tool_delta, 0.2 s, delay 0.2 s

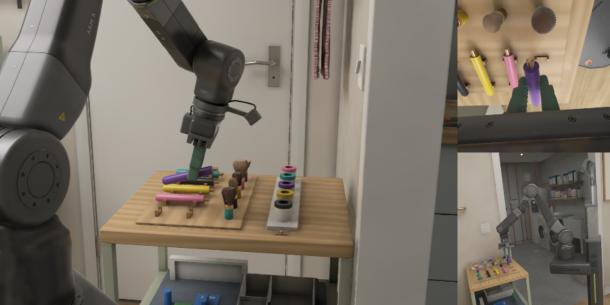R -69 321 1069, -24 97 5, -11 3 -99, 16. Base. Camera 416, 0 25 97, 100 0 0

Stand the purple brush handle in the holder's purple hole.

R522481450502537494484 B500500500
